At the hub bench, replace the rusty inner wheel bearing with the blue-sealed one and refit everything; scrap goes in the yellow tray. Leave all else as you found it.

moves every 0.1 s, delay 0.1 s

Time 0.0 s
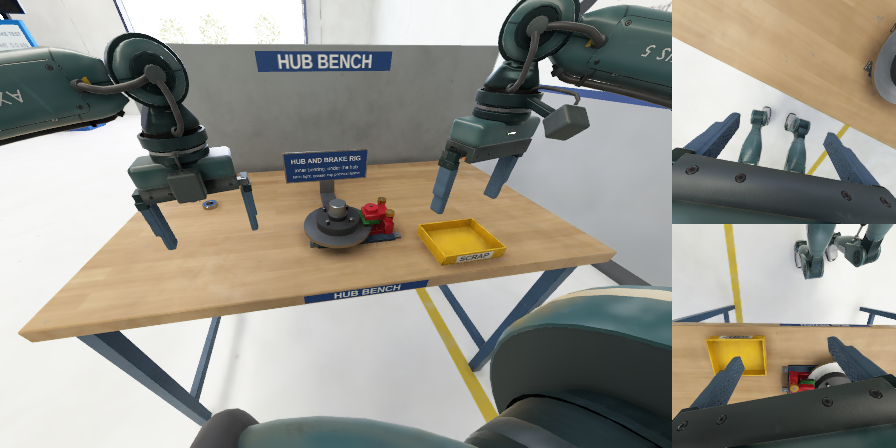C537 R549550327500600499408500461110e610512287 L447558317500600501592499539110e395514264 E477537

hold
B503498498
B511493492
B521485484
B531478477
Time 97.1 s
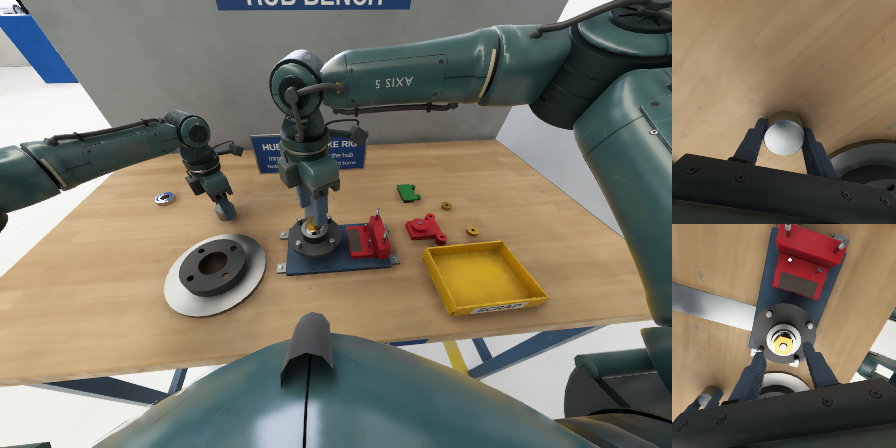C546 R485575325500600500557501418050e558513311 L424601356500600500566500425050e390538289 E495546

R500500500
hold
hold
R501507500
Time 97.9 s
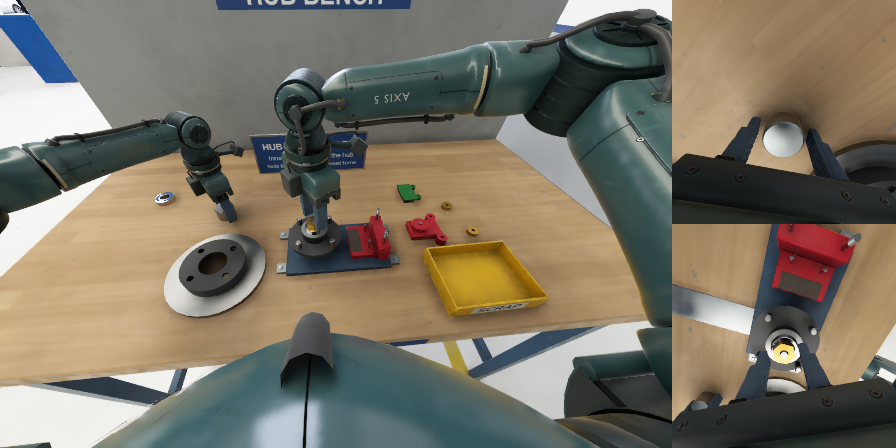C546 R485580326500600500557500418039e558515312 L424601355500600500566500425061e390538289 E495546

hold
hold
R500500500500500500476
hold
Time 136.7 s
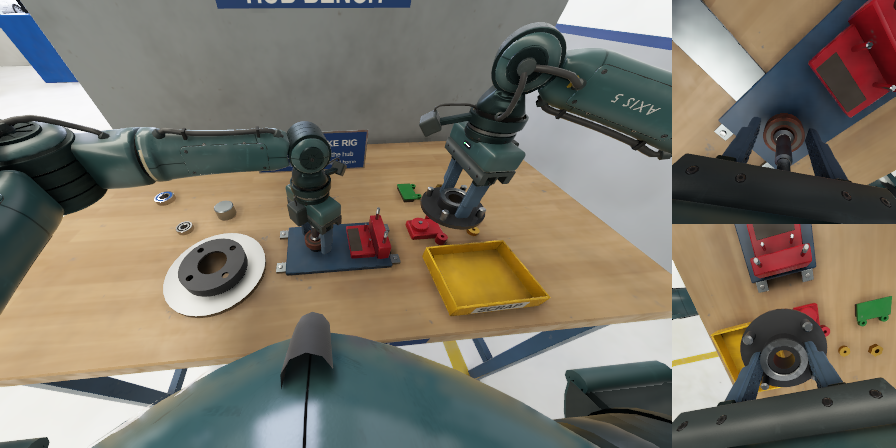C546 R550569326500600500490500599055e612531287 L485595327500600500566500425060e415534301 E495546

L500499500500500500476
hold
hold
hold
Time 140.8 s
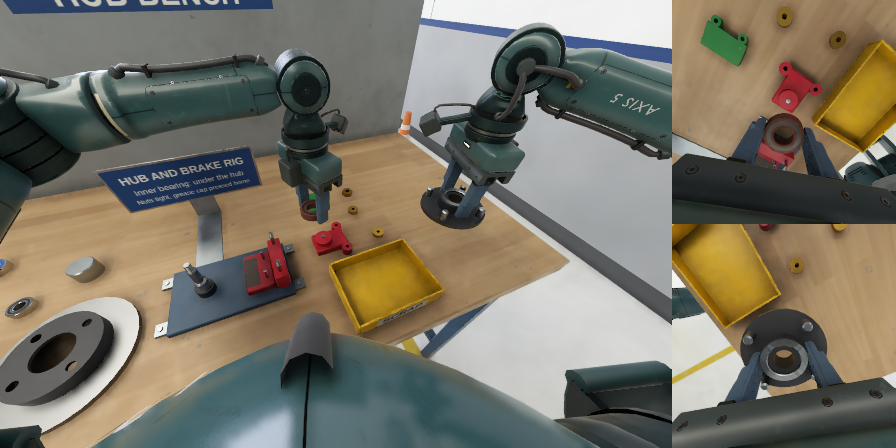C546 R550569326500600500490500599055e612531287 L485574327500600500566500425047e415524300 E495546

L505501496500499500500
L511503492500497500500
L520507486500495500500
L526511481500494500500
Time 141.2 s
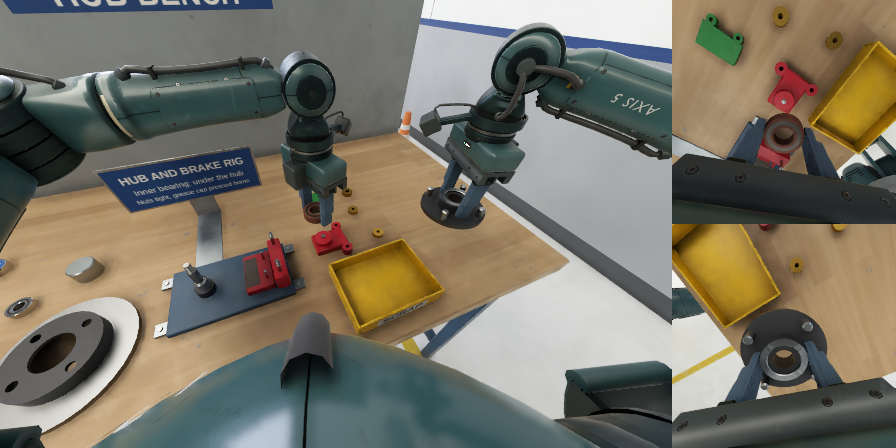C546 R550569326500600500490500599055e612531287 L487575325500600500567500426047e416524301 E495546

L531514477500493500500
L534515475500492500500
L536515475500492499500
L535515475500492499500e532504504
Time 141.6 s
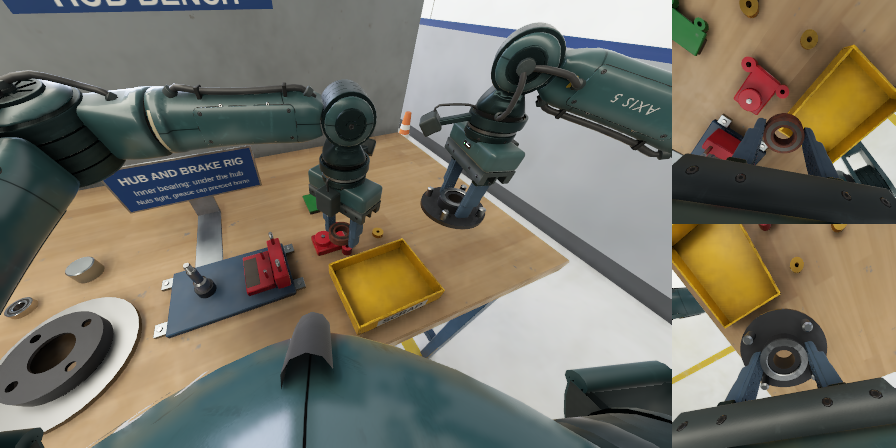C546 R550569326500600500490500599055e612531287 L498580317499600500574500432047e427526303 E495546

L532514477500492500500e530502502
L528512480500493500500e527503501
L521509485500495499500e520503500
L513506490500497500500
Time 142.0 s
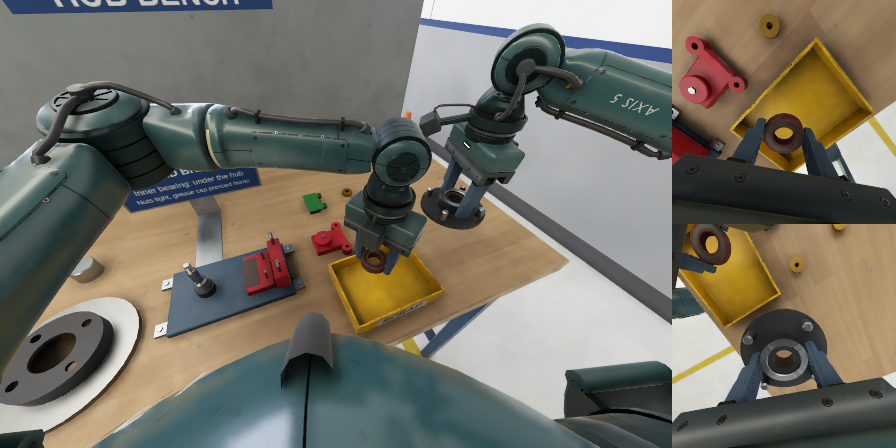C546 R550569326500600500490500599055e612531287 L514587306500600499582500443047e440528304 E495546

L506503495
hold
hold
hold
hold
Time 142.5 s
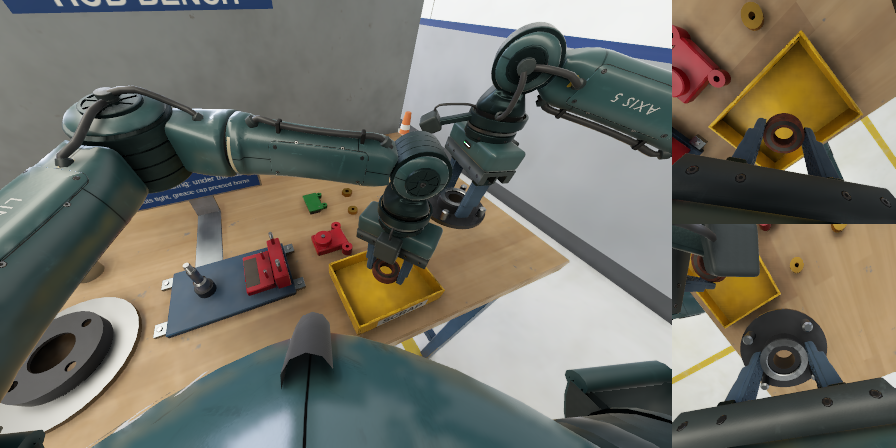C546 R550569326500600500490500599055e612531287 L518589303500600499584500445047e444528304 E495546

hold
L499499500
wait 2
L500499499
hold
L500501499
L500508500
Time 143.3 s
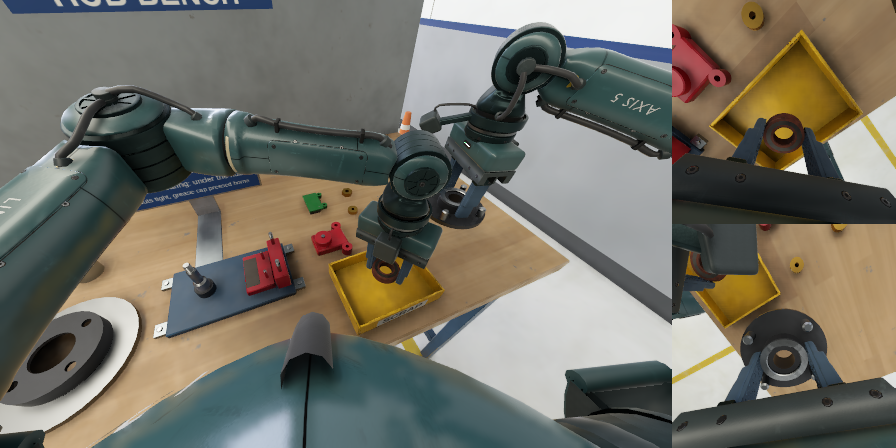C546 R550569326500600500490500599055e612531287 L518589303500600499584500445047e443528304 E495546

L500516500
L500521499
L499522499
L500518499
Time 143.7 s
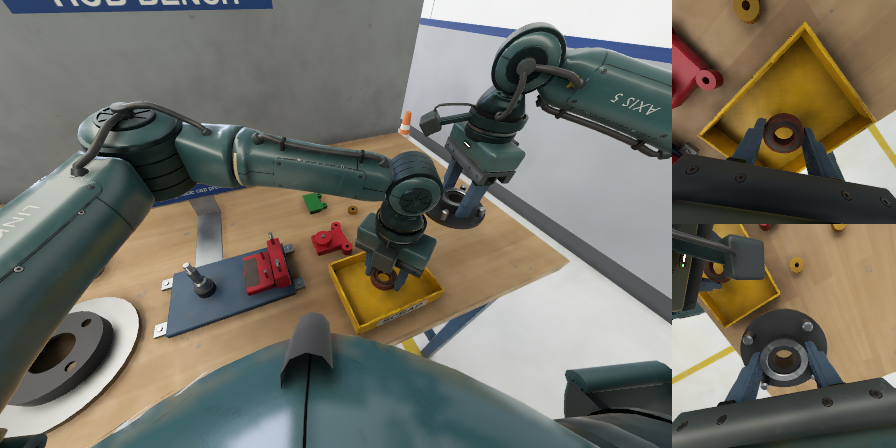C546 R550569326500600500490500599055e612531287 L518596303499600499584500445047e444531305 E495546

L500511500
L500505500
L500501500501500499514
hold
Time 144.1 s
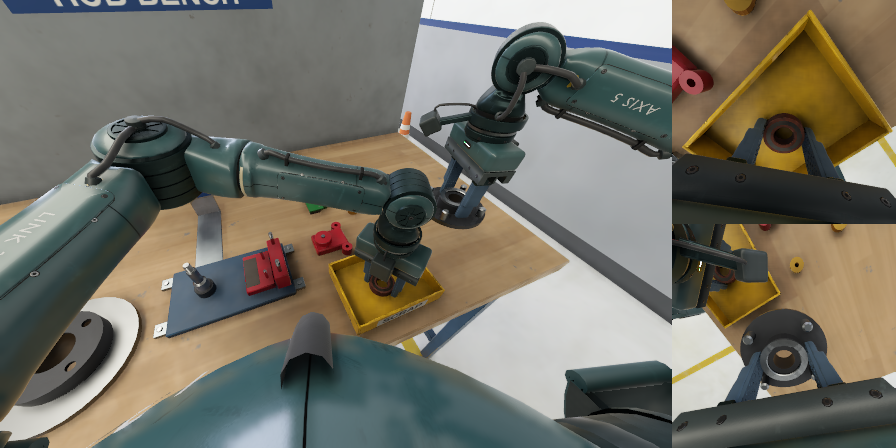C546 R550569326500600500490500599055e612531287 L518601303500600499584500445047e444534305 E495546

L499499500500500500500
hold
L500499500
L500492500
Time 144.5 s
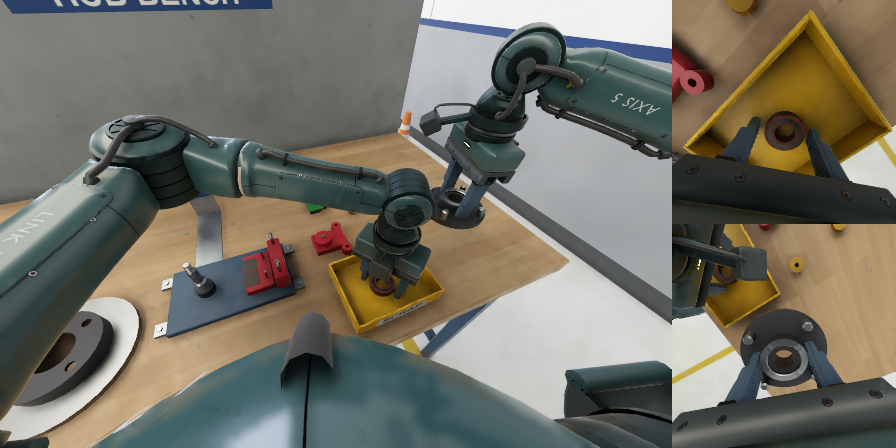C546 R550569326500600500490500599055e612531287 L518600303500600500584500445061e444534305 E495546

L500484500
L500475500
L500467499
L500464499e499478497
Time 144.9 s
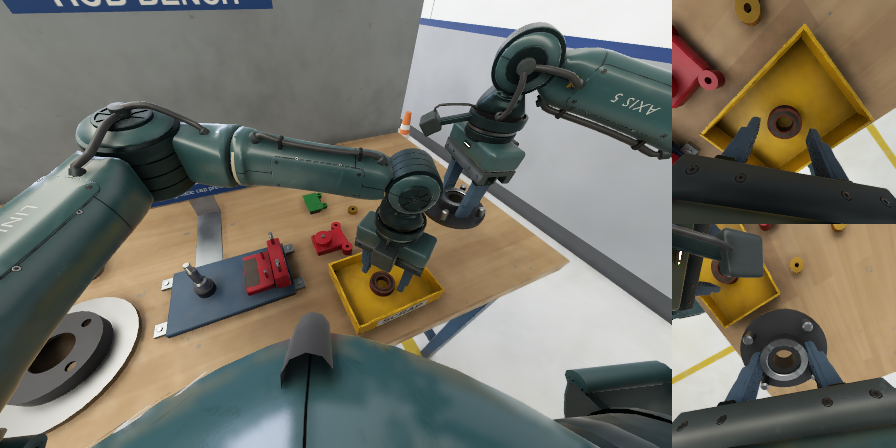C546 R550569326500600500490500599055e612531287 L518592303500600500584500445061e443531305 E495546

L500466500
L500473500
L500482500500499500500
L499491500
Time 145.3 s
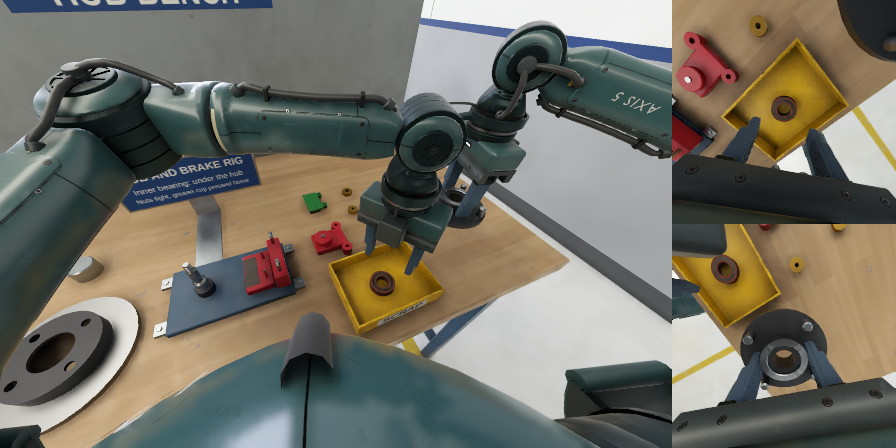C546 R550568326500600500490500599055e612531287 L518578303500600500584500445061e443523303 E495546

hold
hold
hold
L500491500
L497482500
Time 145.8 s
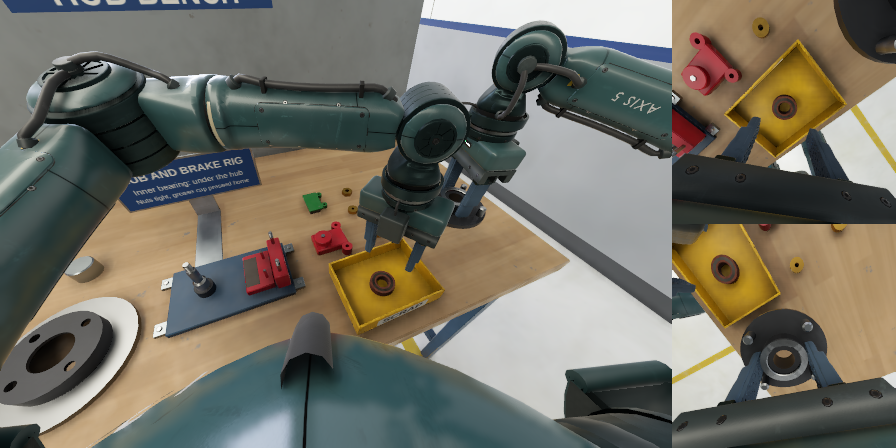C546 R550568326500600500490500599055e612531287 L518577303500600500584500446061e443522303 E495546

L485476500500501500500
L470477501499501501510
L458487502499502501500
L451499502499502501500
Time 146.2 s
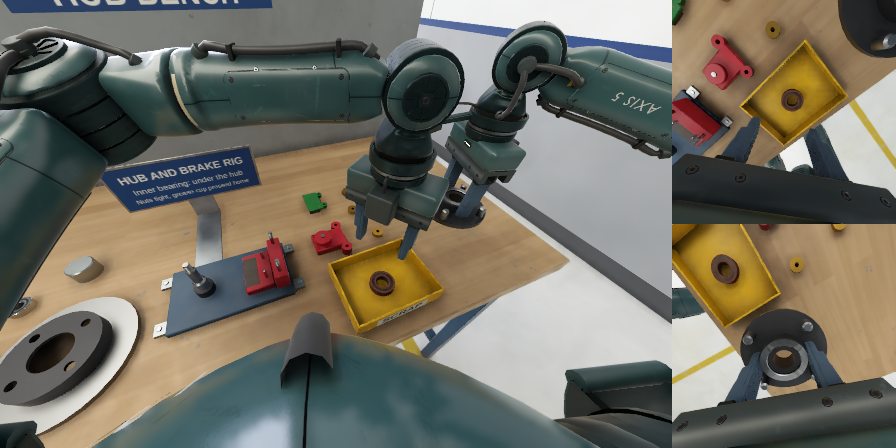C546 R550568326500600500490500599055e612531287 L513569303500600500583500445061e436518302 E495546

L447505502498502501500e450504493
L447505502
L447505502499502501500
L447505502499502501500
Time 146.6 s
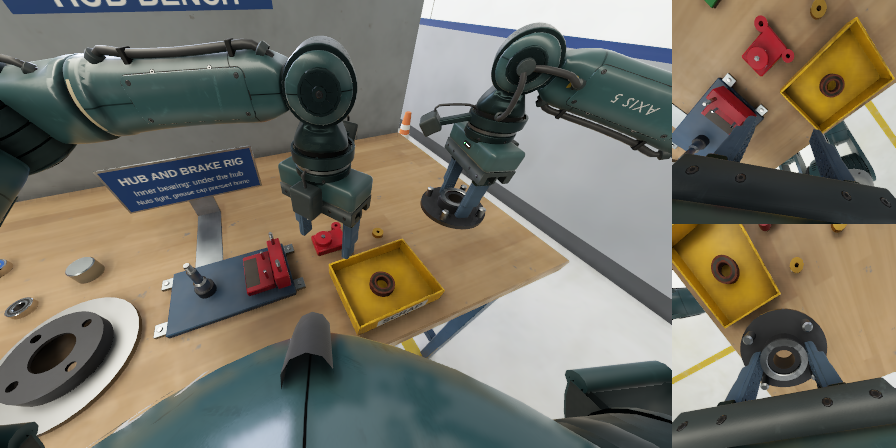C546 R550569326500600500490500599055e612531287 L492569304499600498582500443071e415520299 E495546

L447504503499502501500
L448504503499502502500
L448504502499502502500
L447505502498502501500e461507469
